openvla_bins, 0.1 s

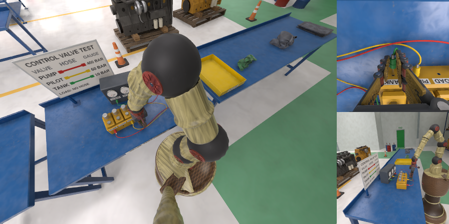R -194 76 838, -8 39 92, -83 48 -28, 15. Base. Camera 823, 0 -50 -87

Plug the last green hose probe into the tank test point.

126 125 129 128 128 128 0 128 128 128
